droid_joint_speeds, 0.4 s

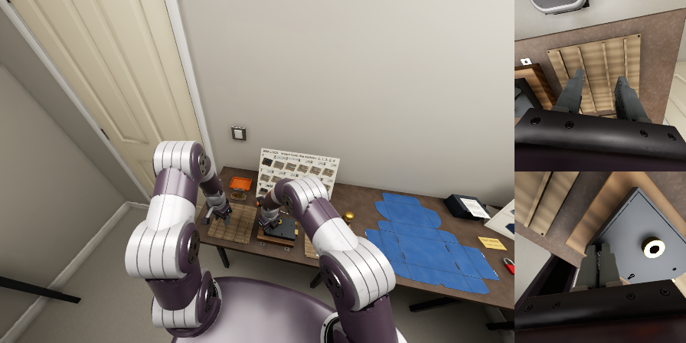R joints -34 43 31 78 0 28 164, 415 54 976, 0 0 -100, 76 -65 0, 7. L joints 13 16 39 103 1 21 -33, 379 261 1046, 0 -1 -100, 33 94 -1, 46. Torso joints 873. Base. Camera 24 20 1752, 69 15 -70, 22 -98 0

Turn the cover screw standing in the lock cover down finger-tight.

[0.00, -0.01, 0.01, 0.01, -0.01, -0.02, 0.02, 0.77, 0.00, 0.00, 0.00, 0.00, 0.00, 0.00, 0.00, 0.51, 0.000, 0.000, 0.000, 0.000]
